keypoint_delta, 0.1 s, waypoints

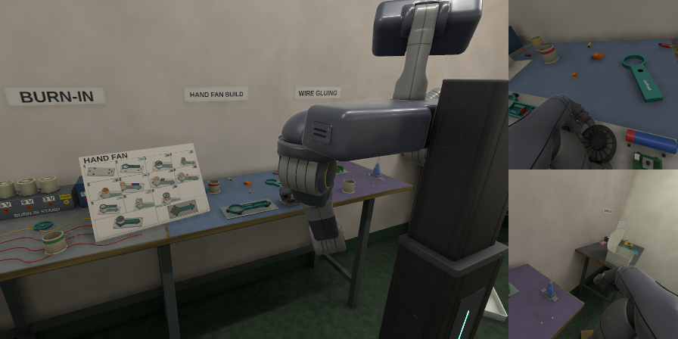R 638 201 1077, -8 85 52, 72 -31 62, 96, tips 15 -12 123, 21 106 124, 4 106 125, -13 107 122, -28 104 102. L 171 512 1089, 20 91 37, 88 0 -47, 37, tips 16 -10 125, 15 -81 126, 6 -43 70, -10 -40 62, -21 -39 56. Base. Camera 533, 0 32 95, 100 -1 0

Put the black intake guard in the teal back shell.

R500500501500501499500500499 L500498500487500507513500493t501492500i501508499m500500497r500500497l500500498 B500500500
